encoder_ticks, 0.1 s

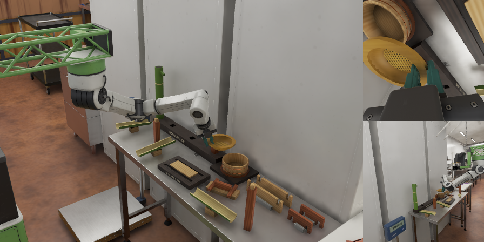R joints -34 57 74 102 -36 -101 64, 849 -117 156, 39 10 -92, -84 44 -31, 17. Torso joints 507. Camera -197 -1295 1048, 54 72 -45, 80 -60 1
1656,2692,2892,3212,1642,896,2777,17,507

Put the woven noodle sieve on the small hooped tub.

1736,2690,2879,3124,1664,945,2781,8,507
